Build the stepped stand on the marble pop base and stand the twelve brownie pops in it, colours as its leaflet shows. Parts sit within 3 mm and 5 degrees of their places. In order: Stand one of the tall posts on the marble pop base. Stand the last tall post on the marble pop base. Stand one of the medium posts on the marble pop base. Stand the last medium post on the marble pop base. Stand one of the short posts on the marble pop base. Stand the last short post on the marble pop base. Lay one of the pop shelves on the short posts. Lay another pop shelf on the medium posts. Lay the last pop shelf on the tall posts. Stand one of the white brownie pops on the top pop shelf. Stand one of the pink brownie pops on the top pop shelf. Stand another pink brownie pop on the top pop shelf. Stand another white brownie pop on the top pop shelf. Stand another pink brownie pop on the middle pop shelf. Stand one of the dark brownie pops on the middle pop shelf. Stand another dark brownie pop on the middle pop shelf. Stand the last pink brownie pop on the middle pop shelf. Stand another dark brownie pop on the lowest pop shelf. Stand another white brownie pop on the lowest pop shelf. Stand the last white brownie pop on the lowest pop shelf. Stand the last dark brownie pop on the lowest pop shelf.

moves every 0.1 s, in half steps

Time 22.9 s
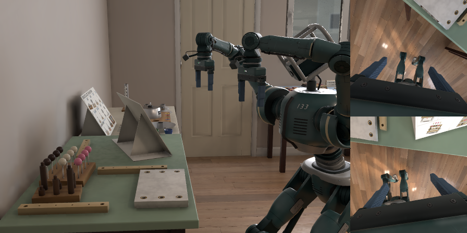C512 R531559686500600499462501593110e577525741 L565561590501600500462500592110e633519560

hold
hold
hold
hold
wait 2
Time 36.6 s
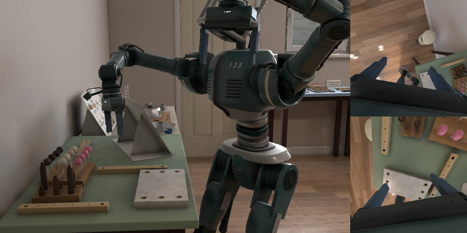C512 R443586591505599489451512586110e447519671 L529517480490598482411500547110e603491505

R467504500505496519500e504472487
R473504501503496517500e506474489
R475502502503496515500e506480491
R481500503502496511500e505482495
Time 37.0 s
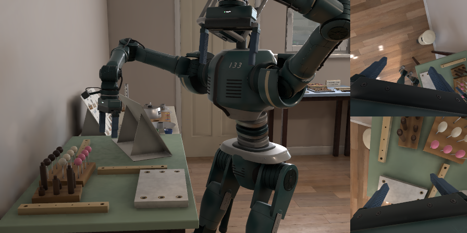C512 R437587591492599492447503585110e448513669 L529517480490598482411500547110e603491505

R485500503502498509500
R489500502
hold
hold
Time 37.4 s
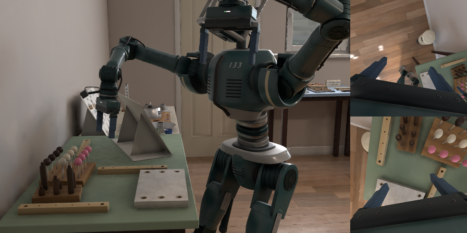C512 R435587592489599493446500584110e449512668 L529517480490598482411500547110e603491505

hold
R484506487500500500460
R464514473500500500460
R442522459500500500460
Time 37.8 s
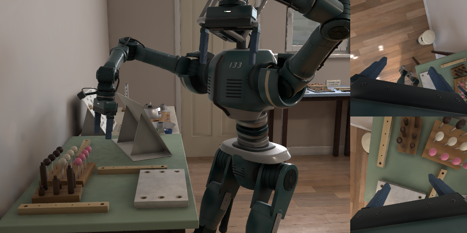C512 R431588589489599493446500584097e448513665 L529517480490598482411500547110e603491505

R432528451500500500460
R426530448500500502460e493524430
R426530448500500502460
R426530448500500502464
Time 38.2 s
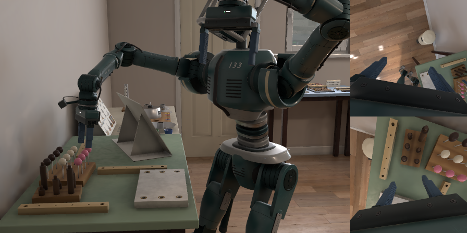C512 R416594578488599493446500584064e446518651 L529517480490598482411500547110e603491505

R432532451
R448534464
R467530478
R486518489
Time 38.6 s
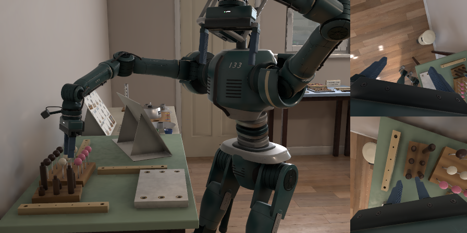C512 R405600570488599493446500584034e447527639 L529517480490598482411500547110e603491505

R495506495
hold
hold
R499518504
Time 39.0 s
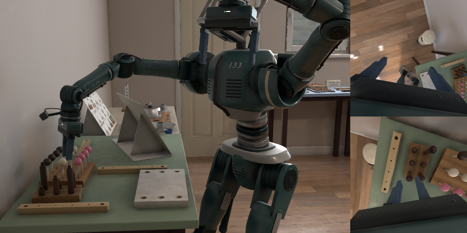C512 R405601570488599492446500584034e447528638 L529517480490598482411500547110e603491505

R499538506
R499554506500500498500
R500556502
R502556500
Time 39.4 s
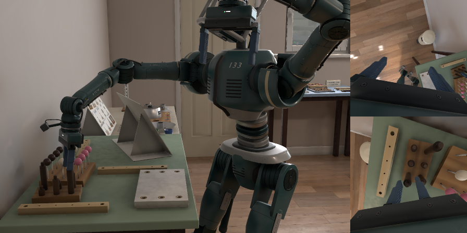C512 R405612571489599492446500584034e446533637 L529517480490598482411500547110e603491505

R502548500
R500528500
hold
hold
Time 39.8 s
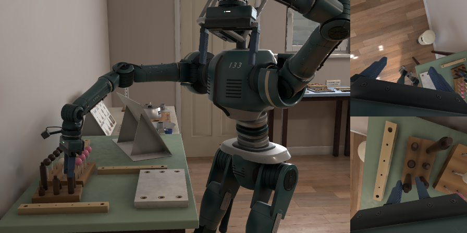C512 R405617570488599492446500584034e447537636 L529517480490598482411500547110e603491505

R500500500500500500480
hold
R500502500
hold
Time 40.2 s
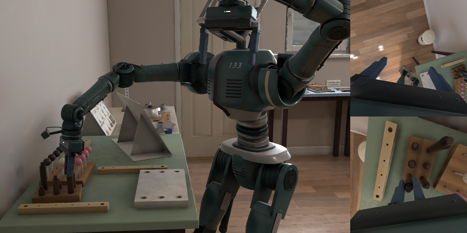C512 R405617570488599492446500584021e447537636 L529517480490598482411500547110e603491505

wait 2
R500500500500500500493
R500498500
R500496500
R500488500
R500482500
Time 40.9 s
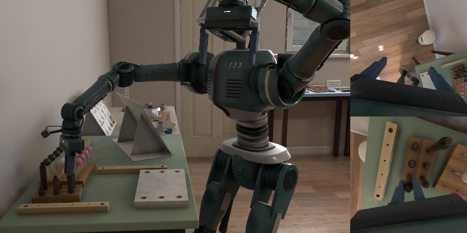C512 R405615570488599492446500584021e447536636 L529517480490598482411500547110e603491505

R500474500
R504470499
R528466493e501464508
R557466486
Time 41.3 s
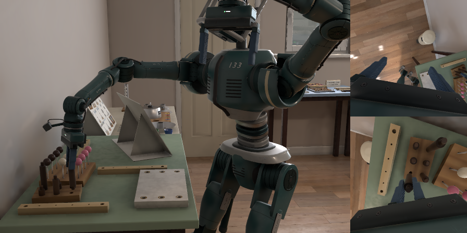C512 R408609570488599492446500584021e446532638 L528517480490598482411500547110e603491505

R583472481
R598482477
R604488476
R606490475
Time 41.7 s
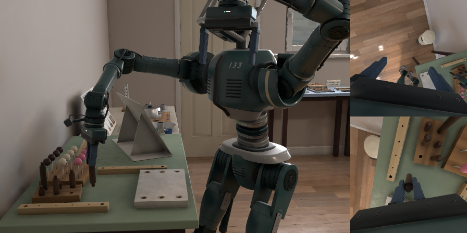C512 R429606566488599493446500584021e447524639 L529517480490598482411500547110e603491505

R608490475
R608490475
R606492475e518470469
R606494475
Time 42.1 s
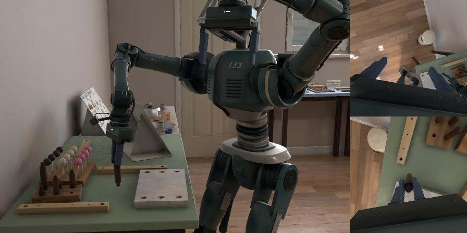C512 R451604561488599493446500584021e450518634 L529517480490598482411500547110e603491505

R602500478500498500500
R595504479
R574514483
R549522489
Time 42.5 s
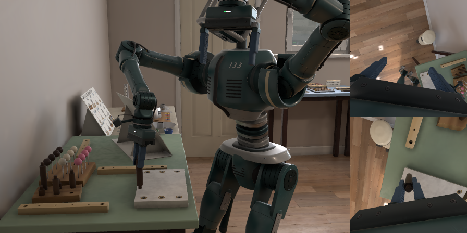C512 R468606557488599493446499584021e454515625 L529517480490598482411500547110e603491505

R523518496
R506508499498500498500
hold
hold
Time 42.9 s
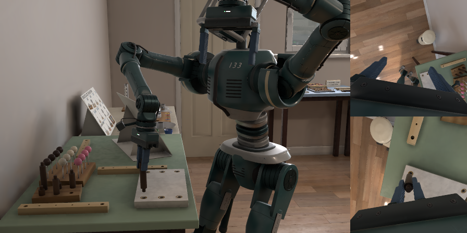C512 R470608557489599492446500584021e454517623 L529517480490598482412500547110e603491505

R497516504502500502500
R497530508
R499532506502500500500
R500524502
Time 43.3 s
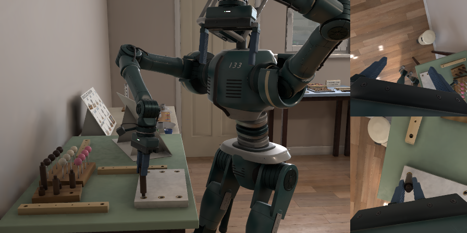C512 R470613558488599493446499584021e454519622 L529517480490598482411500547110e603491505

R500520500
R498518498
R498518498
R498514498
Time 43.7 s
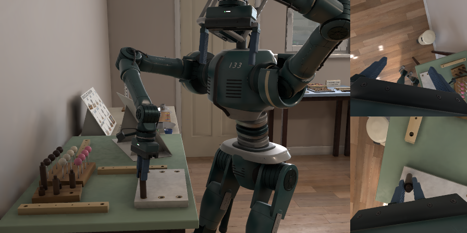C512 R470617558488599493446499584021e454522621 L529517480490598482411500547110e603491505

R498508500
hold
hold
R498502500500500502513
hold
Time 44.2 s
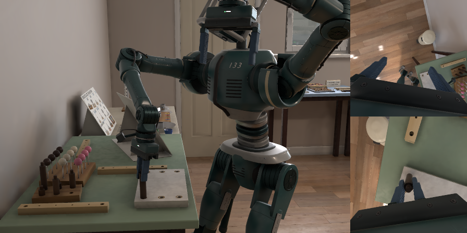C512 R470617558488599493446499584021e454522621 L529517480490598482411500547110e603491505

hold
hold
R502500500
hold
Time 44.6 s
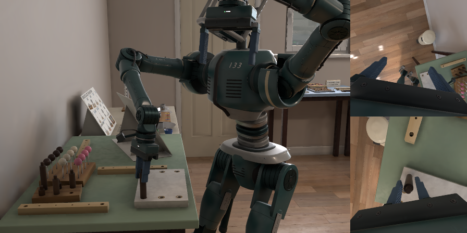C512 R469617558487599493446499584034e454522621 L529517480490598482411500547110e603491505

R500498500
R500492500
R498480500
R494456501e502468511
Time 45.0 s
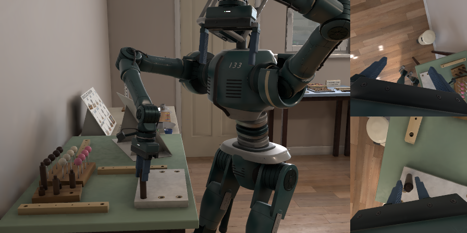C512 R469616558487599493446499584034e454521621 L529517480490598482411500547110e603491505

R483432503500502502500
R460422509497508504500
R438428515495512505500
R415444519494514509500
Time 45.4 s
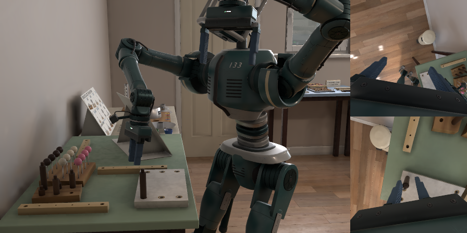C512 R462601559485598492450499587034e453513629 L529517480490598482411500547110e603491505

R402460523494516511500
R394478525496516513500
R388490524496518513500
R387500526496518513500e484522534
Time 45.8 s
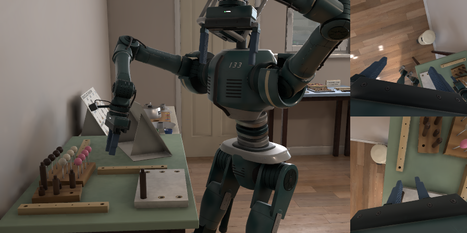C512 R440595564475596490460499592034e451511638 L529517480490598482411500547110e603491505

R389506526496518513500e484526532
R391508527495518515500
R387508526495518515500e488528520
R389508526495518515500e487538518
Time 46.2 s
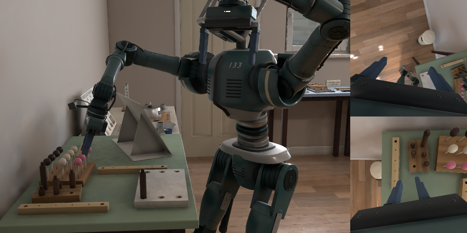C512 R420596568466594490471499596034e448517643 L529517480490598482411500547110e603491505

R389508530497520514500
R393508527497518514500
R395508528497516514500
R400510526497516516500
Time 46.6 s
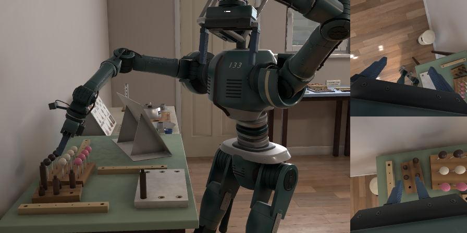C512 R394598574455589494485500599034e446524644 L529517480490598482411500547110e603491505

R406512525499516514500
R423518518500512510500
R447520511499508508500
R473512505
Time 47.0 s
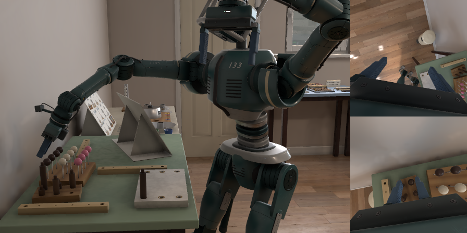C512 R378601578448585497494500600034e446530640 L529517480490598482411500547110e603491505

R492504501
hold
hold
hold
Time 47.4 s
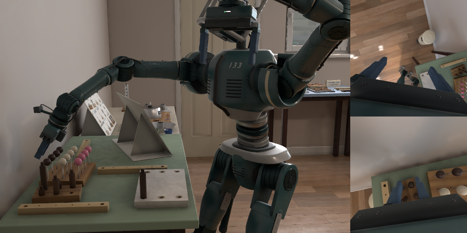C512 R377602579447585497495500600034e446531639 L529517480490598482411500547110e603491505

R500500500
R500508502
R502526502500502500500
R501544504
R500550502e499536496
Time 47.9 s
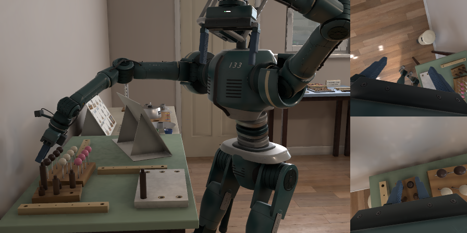C512 R377605579447585497495500600034e446534638 L529517480490598482411500547110e603491505

R500550502e501538496
R500548502
R500536500
R500516500
